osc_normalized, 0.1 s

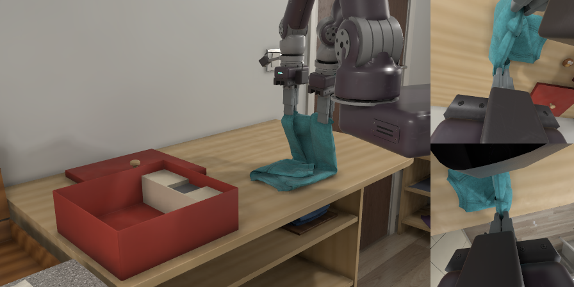R 328 107 167, 13 -6 -99, 35 -93 10, 7. L 442 147 168, -2 2 -100, -39 92 3, 3. Base. Camera -723 779 456, 91 -32 -28, -33 -94 -2

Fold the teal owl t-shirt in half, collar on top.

[-0.029, 0.071, -0.034, 0.014, 0.006, -0.002, 0.88, -0.027, 0.077, -0.036, -0.006, 0.001, 0.004, 0.98, 0.000, 0.000, 0.000]
